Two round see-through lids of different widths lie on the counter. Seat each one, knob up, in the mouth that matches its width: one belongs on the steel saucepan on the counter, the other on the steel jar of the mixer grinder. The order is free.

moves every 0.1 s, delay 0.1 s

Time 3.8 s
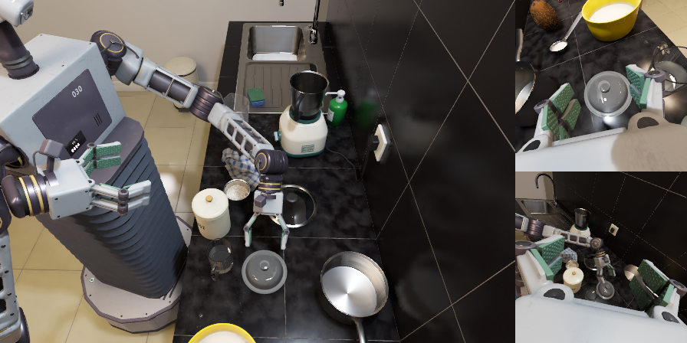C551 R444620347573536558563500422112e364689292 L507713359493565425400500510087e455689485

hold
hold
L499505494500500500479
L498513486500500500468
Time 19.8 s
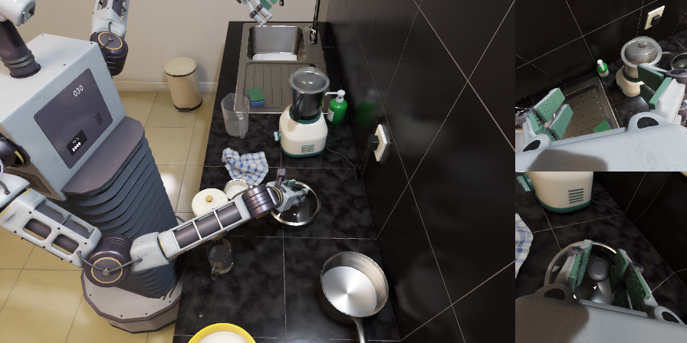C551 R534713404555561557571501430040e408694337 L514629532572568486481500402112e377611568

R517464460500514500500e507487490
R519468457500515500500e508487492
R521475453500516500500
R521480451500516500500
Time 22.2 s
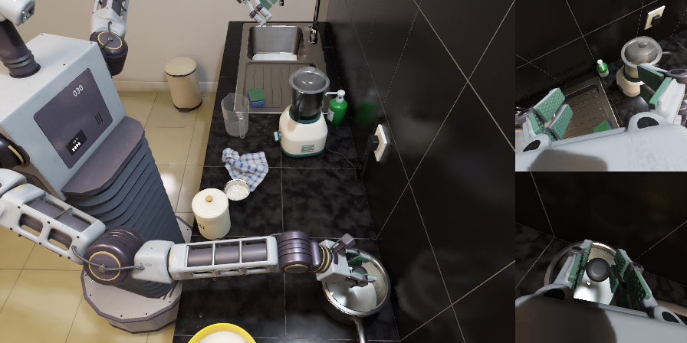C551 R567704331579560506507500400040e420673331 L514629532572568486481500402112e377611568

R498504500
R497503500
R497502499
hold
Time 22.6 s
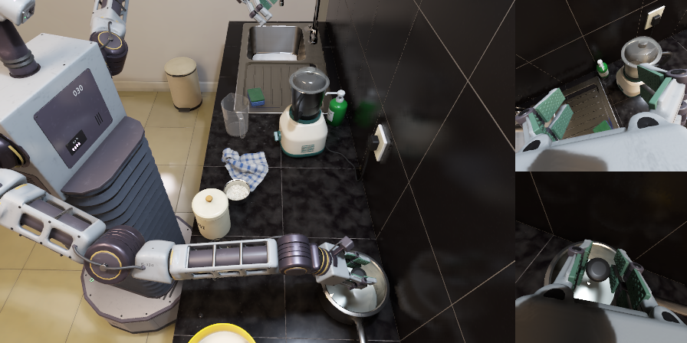C551 R567706331580560506508499400040e420673332 L514629532572568486481500402112e377611568

R498500499501500500500
hold
hold
R498501499501500500527
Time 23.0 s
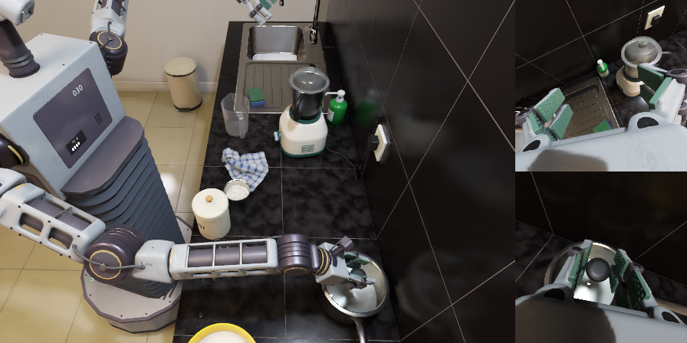C551 R567706331580560506508499400040e420673332 L514629532572568486481500402112e377611568

hold
hold
hold
hold
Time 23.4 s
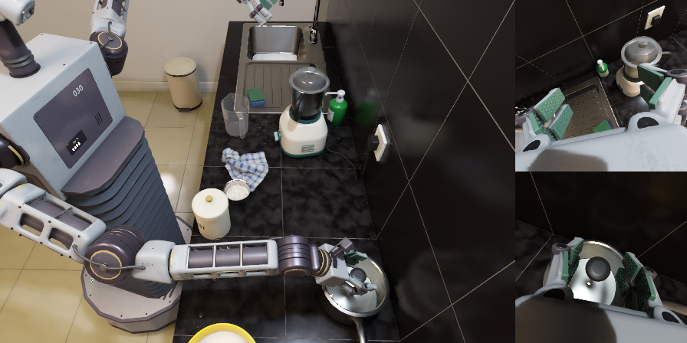C551 R567707331579560506508500400067e420673332 L514629532572568486481500402112e377611568

hold
R497496500500500500508
R492490499
R485484498500500500517e491511491
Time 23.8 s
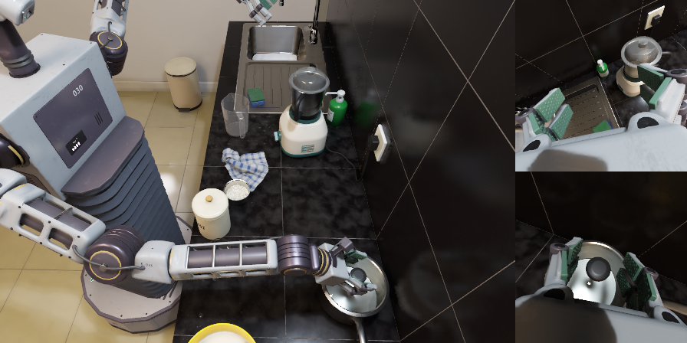C551 R566705331579561506508500400075e419674331 L514629532572568486481500402112e377611568

R476478497e485516485
R470473497500500501500e483515482
R466471496500500502513
R462472496
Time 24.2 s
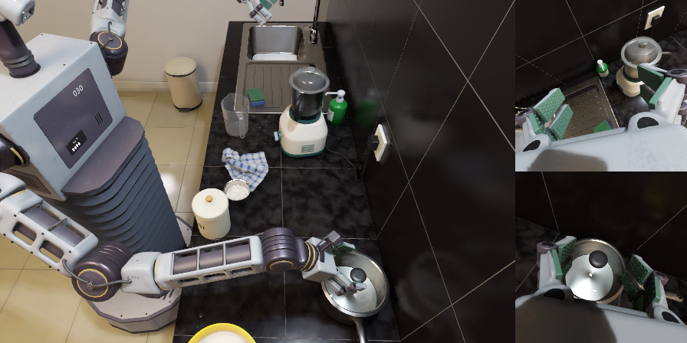C551 R555695331579562506507500400095e411681322 L514629532572568486481500402112e377611568

R464476496500500502518
R472482497
R484489498
R493496499
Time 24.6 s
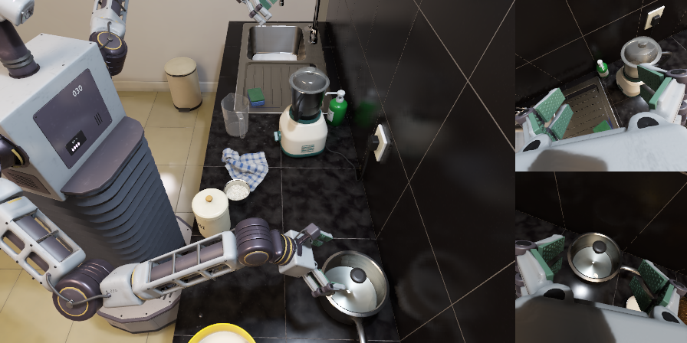C551 R543688330578563505507500400112e404684316 L514629532572568486481500402112e377611568

hold
hold
hold
hold
hold
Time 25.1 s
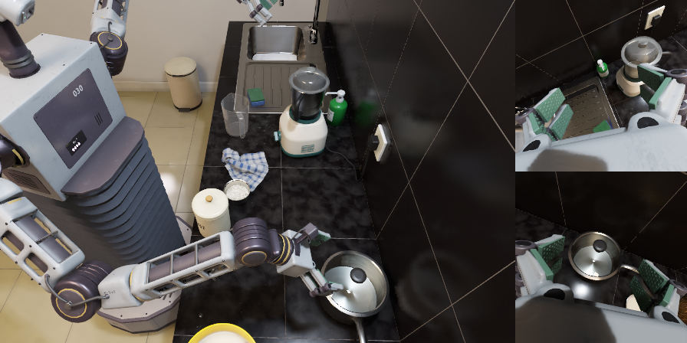C551 R543688330577563506507500400112e404684315 L514629532572568486481500402112e377611568

R498498499
hold
hold
hold
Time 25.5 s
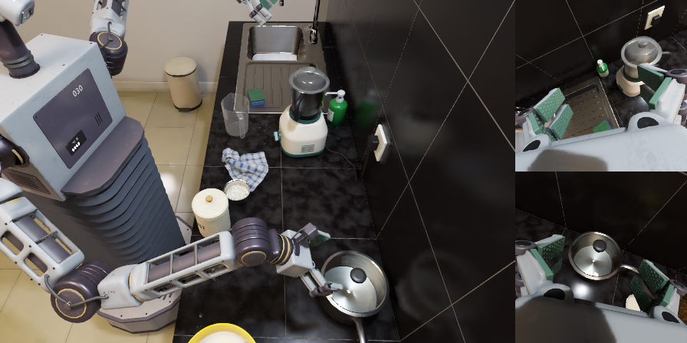C551 R543688330577563506507500400112e404684315 L514629532572568486481500402112e377611568

hold
hold
hold
hold
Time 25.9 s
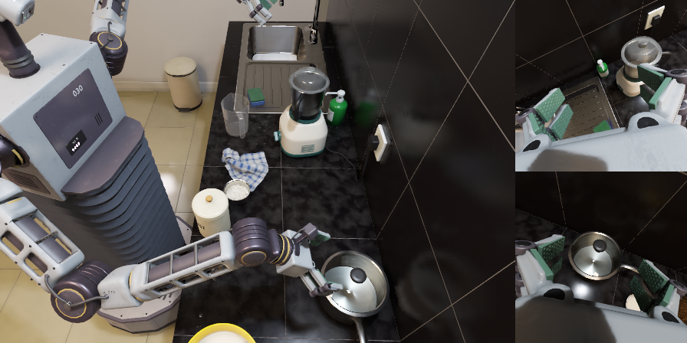C551 R543688330577563506507500400112e404684315 L514629532572568486481500402112e377611568

done
